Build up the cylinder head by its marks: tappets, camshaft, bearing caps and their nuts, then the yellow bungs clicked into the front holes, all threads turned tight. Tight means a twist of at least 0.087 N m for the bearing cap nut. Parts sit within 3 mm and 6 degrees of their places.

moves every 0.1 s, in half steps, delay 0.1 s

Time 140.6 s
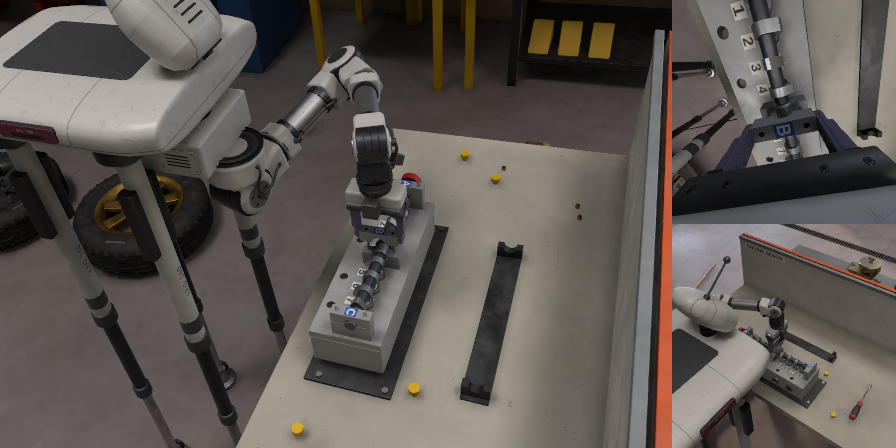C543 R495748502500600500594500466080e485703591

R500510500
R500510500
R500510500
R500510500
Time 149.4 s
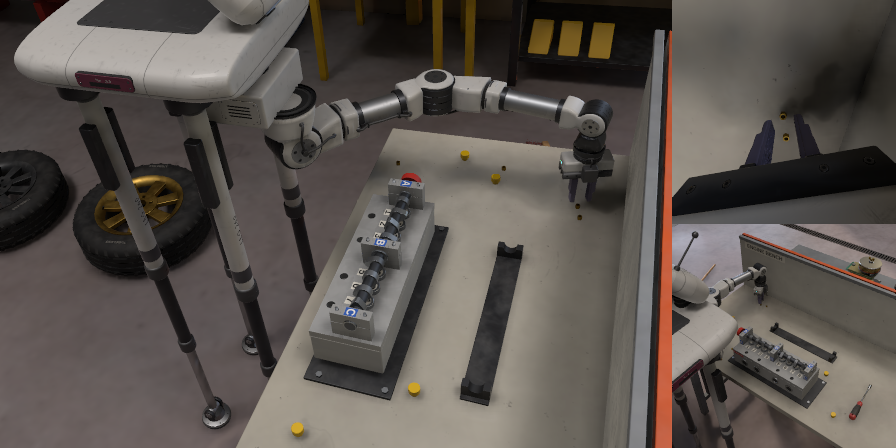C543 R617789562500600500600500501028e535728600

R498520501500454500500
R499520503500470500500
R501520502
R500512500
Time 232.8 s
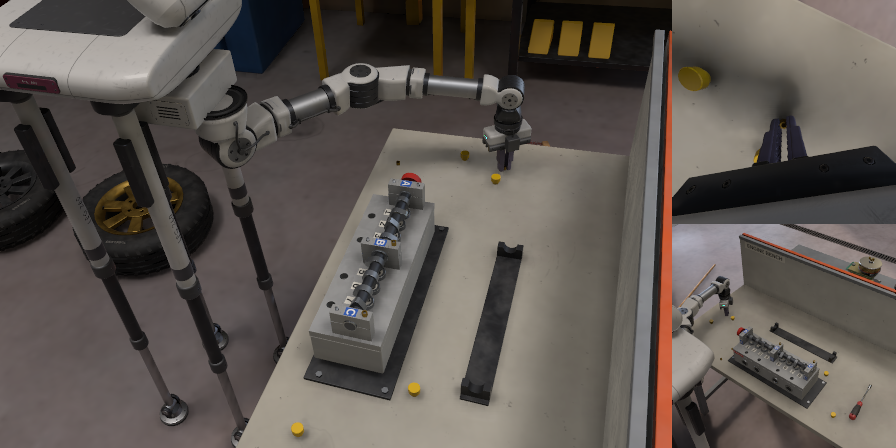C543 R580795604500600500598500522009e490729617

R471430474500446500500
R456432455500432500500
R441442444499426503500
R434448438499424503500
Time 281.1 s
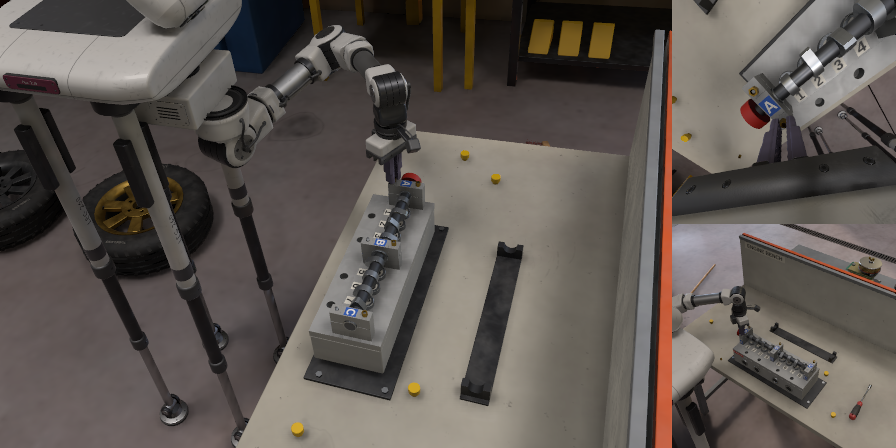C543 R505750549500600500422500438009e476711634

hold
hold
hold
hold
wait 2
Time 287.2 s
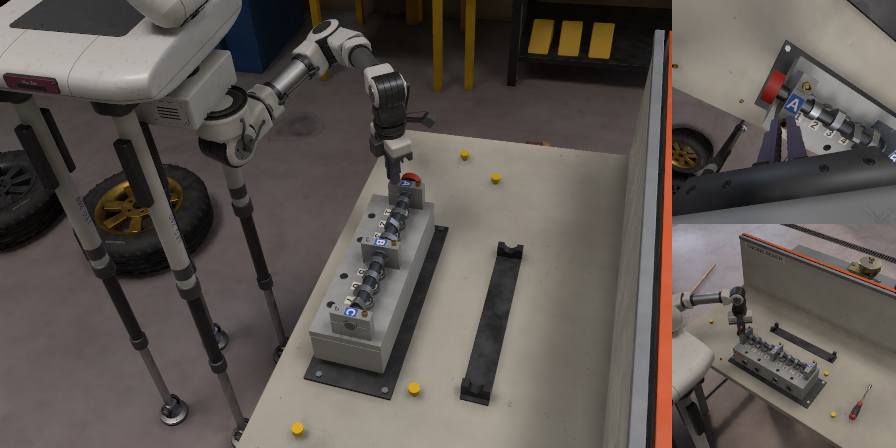C543 R505750549500600500528499404009e475708634

R499502503500612500500e496488501
R499502503500612500500e500500500
R499502503500612500500
R499502503500606500510
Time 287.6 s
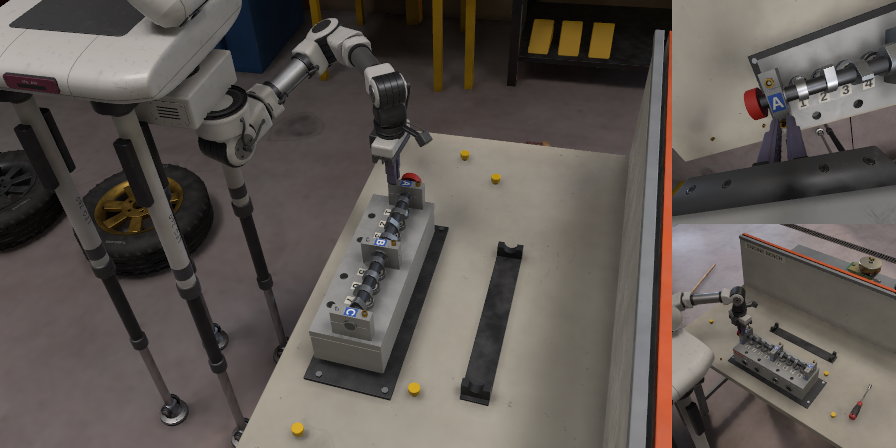C543 R505750549500600500449500414009e474707634

R498502501500568500508
hold
hold
hold
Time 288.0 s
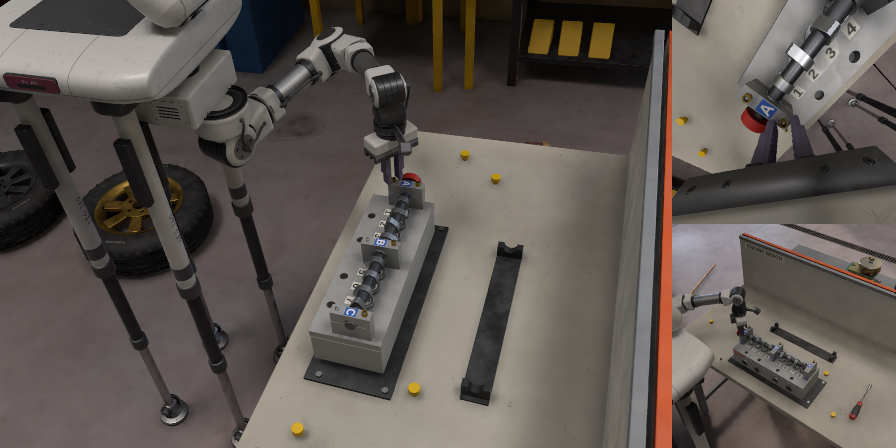C543 R505751550500600500414500450019e476712634

hold
hold
hold
R500500500500456500500
R500500500500412500500
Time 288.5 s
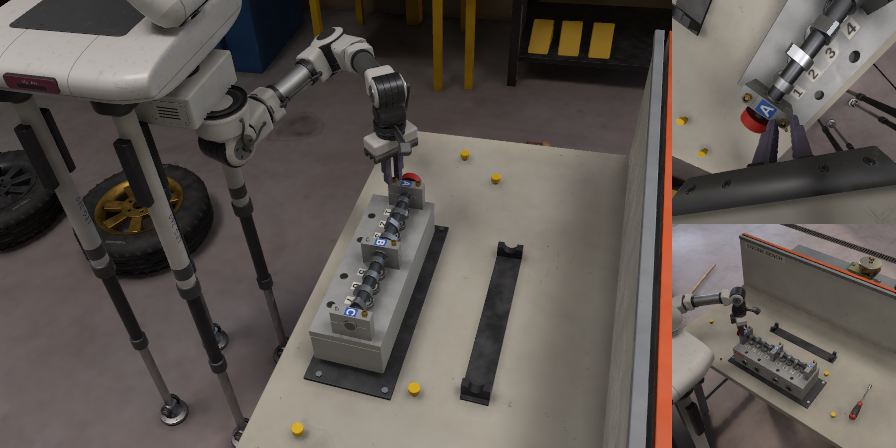C543 R505751549500600500414500450017e476712634

R500498500500394500500e484454501
R500498500500392500500
R501500502500390500500
R500500500500390500500
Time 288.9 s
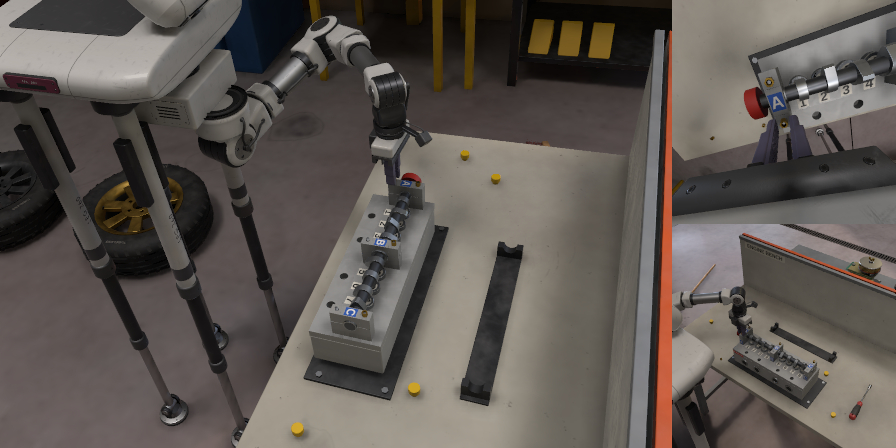C543 R505751549500600500468500405017e473704634

R500500500500390500500
R500500500500392500500e492482498
R500500500500392500500e494488499
R500500500500392500500e502502499
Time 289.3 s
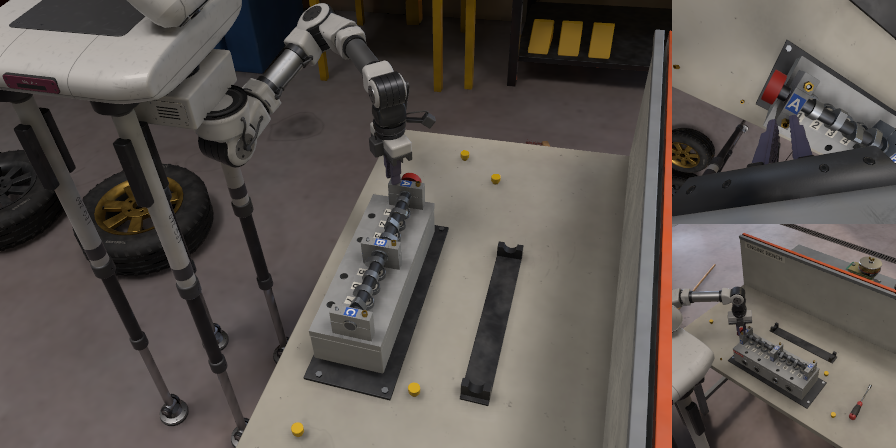C543 R505751550500600500546500411017e470697634

R500500500500390500500e499496498
R500500500500390500500e503508501
R500500500500390500500
R500500500500392500500e501504502
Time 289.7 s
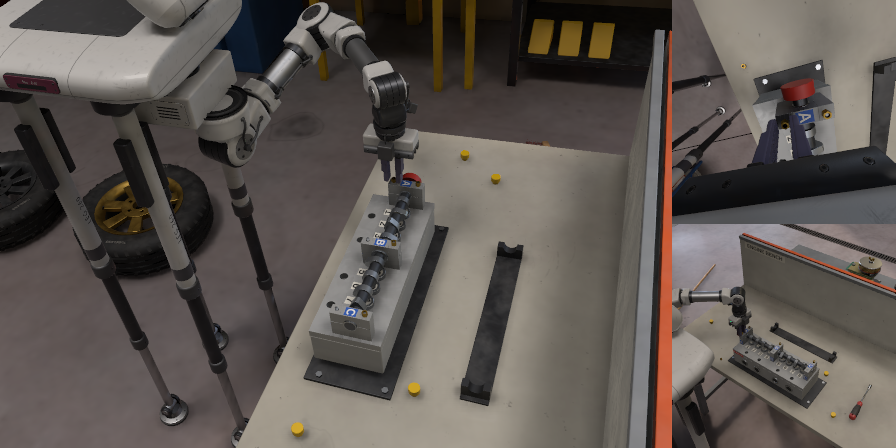C543 R505751550500600500596500472017e470696634

R500500500500392500500e500500500
R500500500500392500500e503508501
R500500500500390500500e499496498
R500500500500390500500e501504502
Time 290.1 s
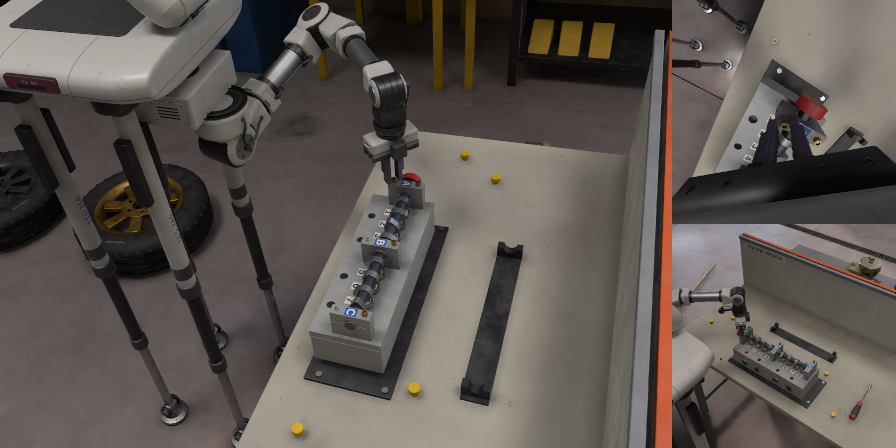C543 R505751549500600500591500540017e470696634

R500500500502392499500e499494498
R500500500500392500500e502504499
R500500500500390500500e499496498
R500500500500390500500e501504502
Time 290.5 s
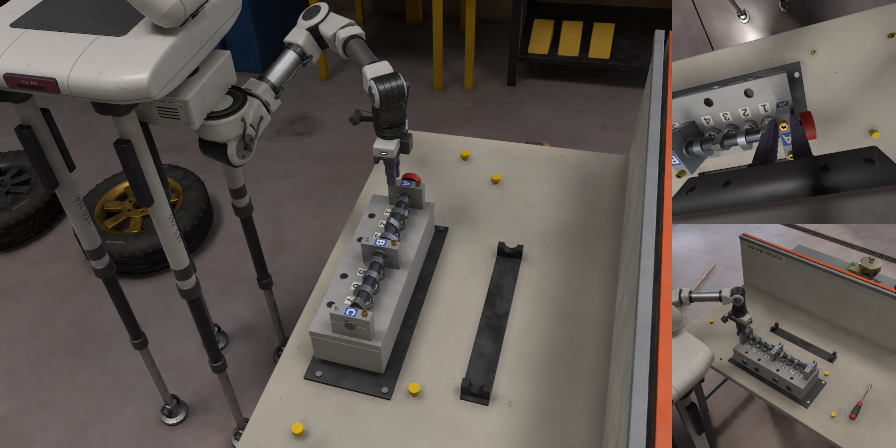C543 R505751549500600500525500597017e470696634

R500500500500392500500e499496498
R500500500500392500500e502504499
R500500500501390502500e499494498
R500500500501398502483e504508499
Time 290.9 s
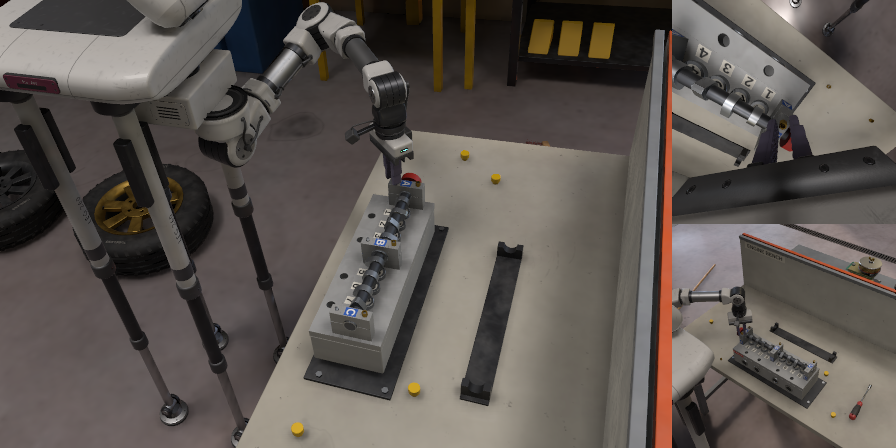C543 R505751550500600500447500585017e470696634

R500500500502436499500e507514500
R500500500500484500500
R500500500500542500500
R500500500500586500500
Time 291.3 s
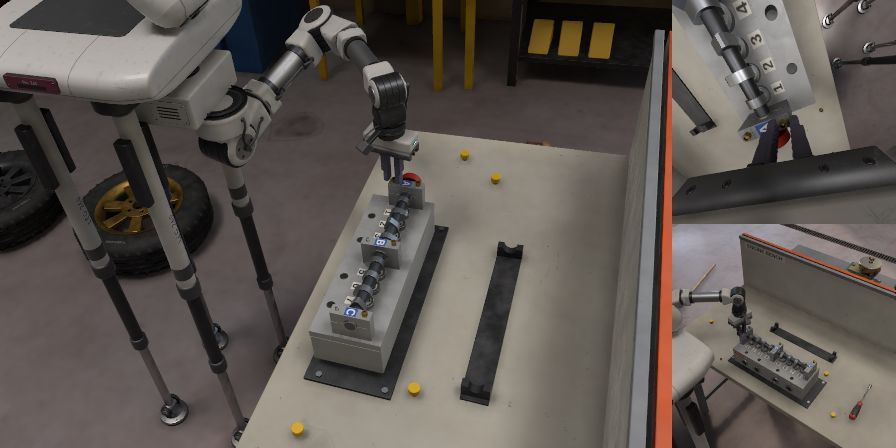C543 R505751549500600500414500552017e471698634

R497500502500606500500
R497502502500610500500
R497502502500610500500e509524499
R497502502501612502500e504512499
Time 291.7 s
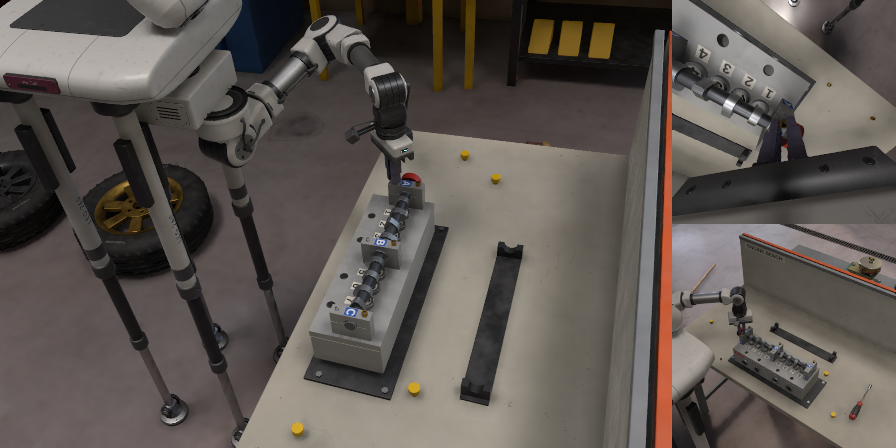C543 R505751549501600500467500594009e474705634

R497502502501612502500e504512499
R497502502501610502500e498498501
R497502502501610502500
R497502502501612502500e498496501
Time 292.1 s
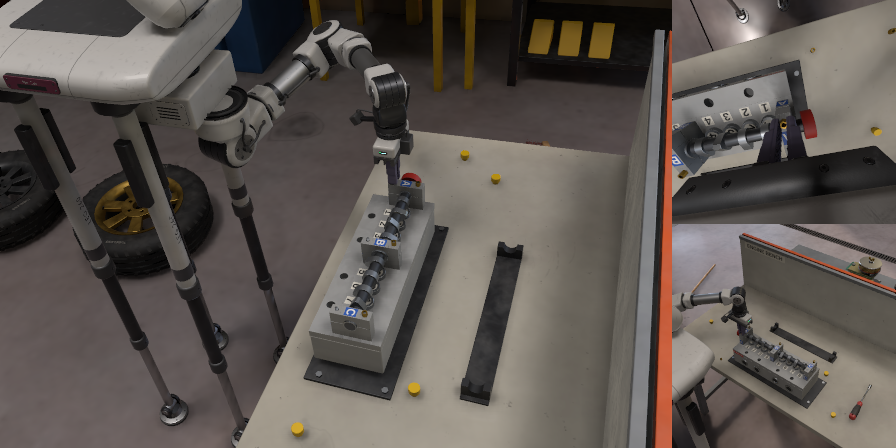C543 R505751549501600500536500593009e474707634

R497502502501612502500e500498500
R498502504501610502500e498496501
R498502504501610502500e498500501
R498502504501612502500e500502500
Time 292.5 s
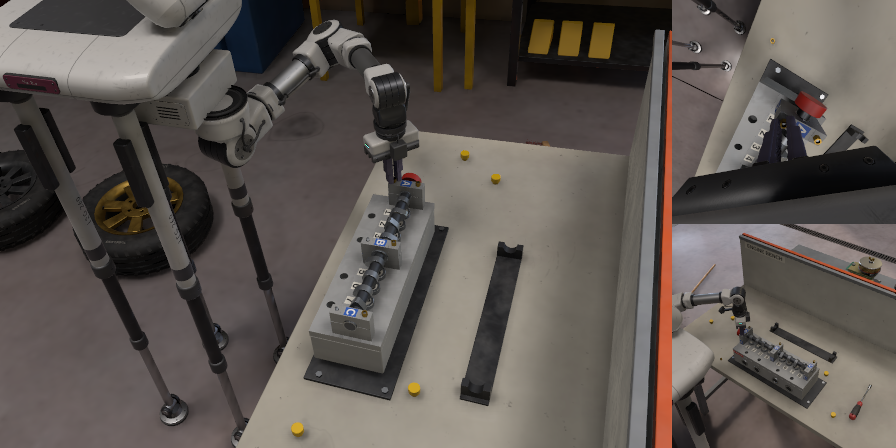C543 R505751549501600500596499529009e474707634

R498502504501612502500e498498501
R498502504501610502500e498496501
R498502504501610502500e497490499
R498502504500610500500
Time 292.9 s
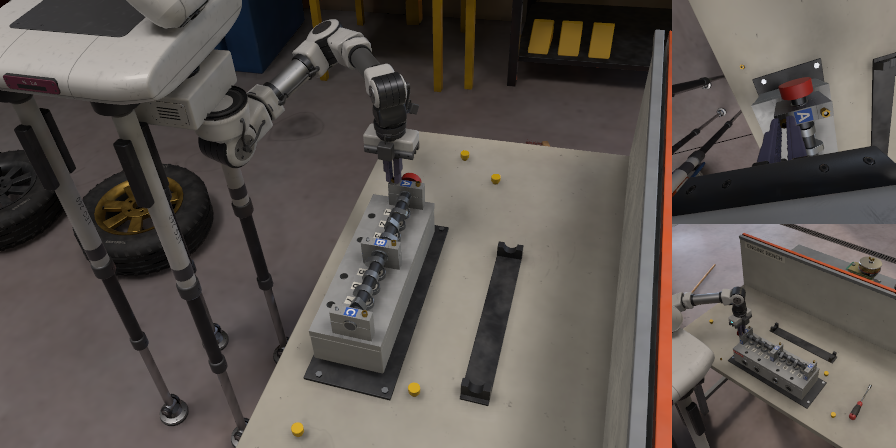C543 R505751549500600500592500460009e474707634

R498502504500610500500e499498498
R499502503501612502500e500498500
R499502503501612502500e498496501
R499502503500610500500e498500501
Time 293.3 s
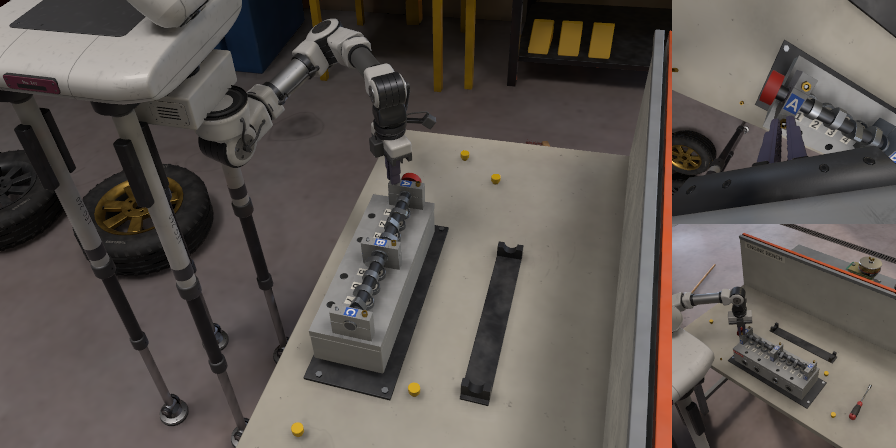C543 R505751549500600499535499406009e474707634

R499502503500610500500
R499502503500610500500e500502500
R499502503500610500500e498498501
R498502501500604500510
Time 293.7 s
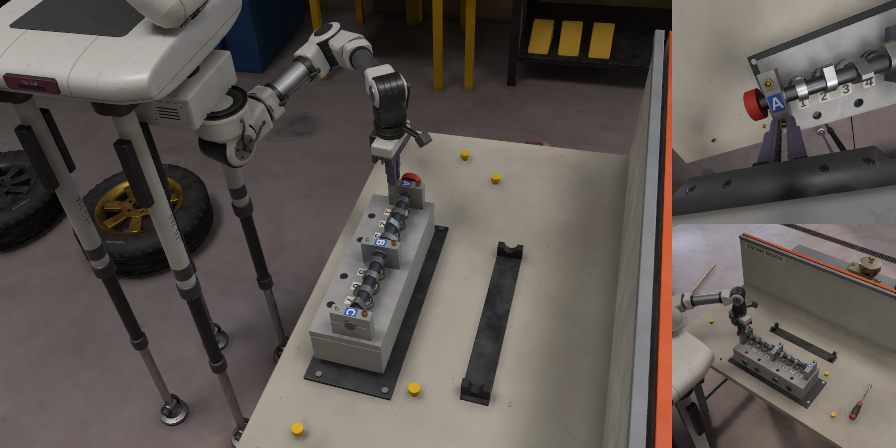C543 R505751549500600500447500415009e475708634

R498502501500566500508
R498502501500526500500
hold
hold
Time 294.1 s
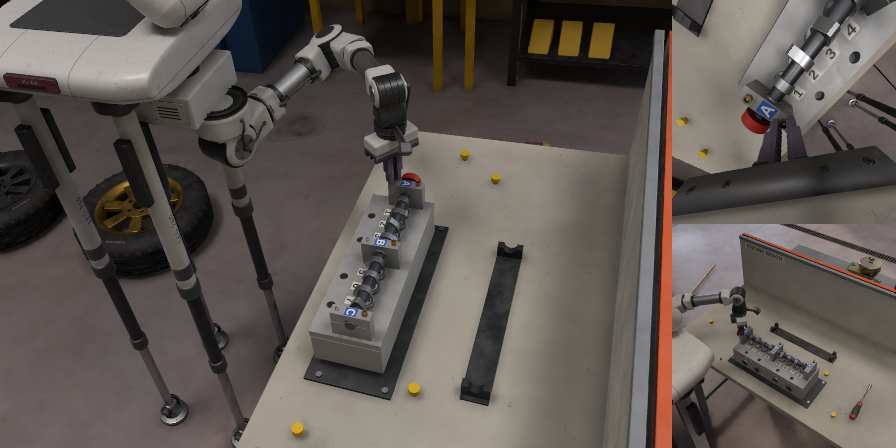C543 R505751549500600500413500450010e476711634

hold
hold
hold
R500500500500456500500
R500500500502410499500
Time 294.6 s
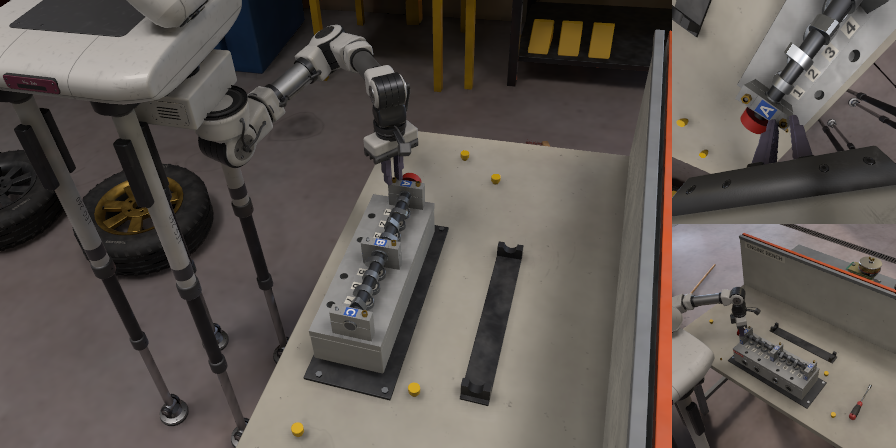C543 R505751549500600500415500448017e475711634

R500498500503392501500
R500500500500392500500e483454499
R501500502500390500500
R498500501500390500500
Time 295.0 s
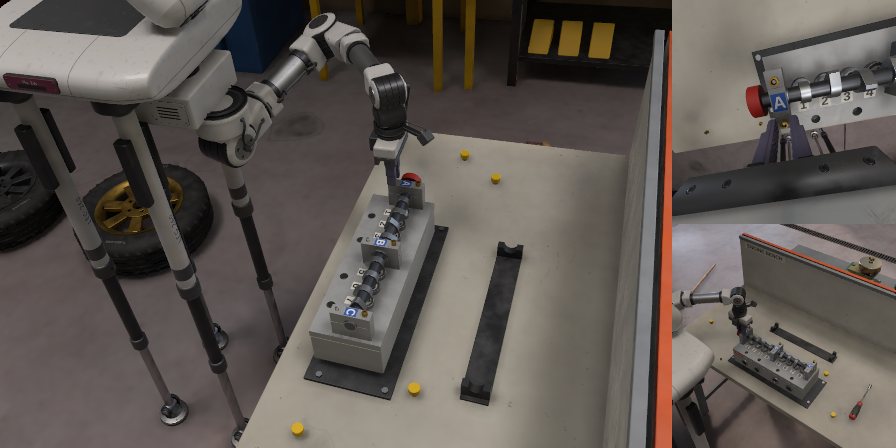C543 R505751549500600500477500403017e473703634

R500500500500392500500e490476499
R500500500500392500500e494488499
R500500500500390500500e498500501
R500500500500390500500e498500501
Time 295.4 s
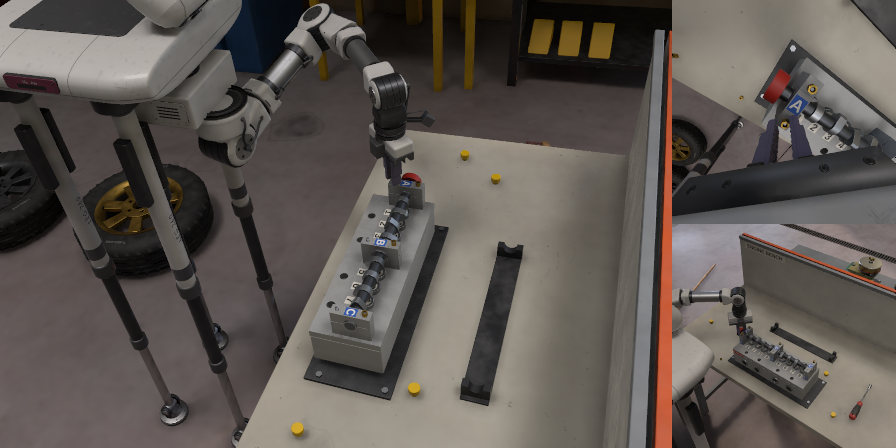C543 R505751549500600500545500411017e470696633

R500500500500392500500e501504502
R500500500500392500500e500500500
R500500500502392499500e502502499
R500500500502390499500e500498500
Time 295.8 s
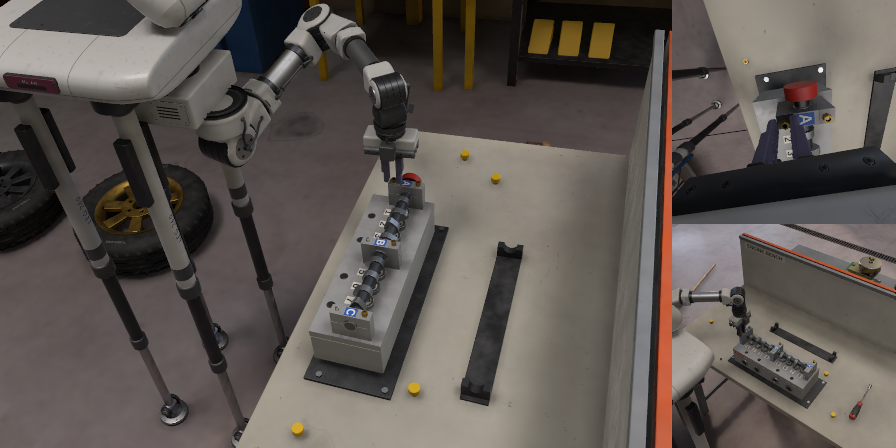C543 R505751550500600500598500481017e470697634

R500500500500390500500e500502500
R500500500500392500500e498498501
R500500500500392500500e502504499
R500500500500390500500e500500500
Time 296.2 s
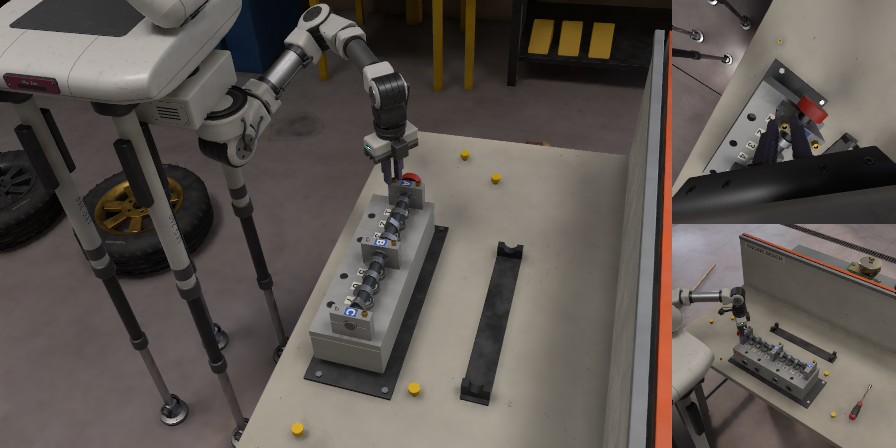C543 R505751550500600500582500557017e470697634

R500500500500390500500e500502500
R500500500502392499500e501498497
R500500500502392499500e502502499
R500500500500390500500e498498501
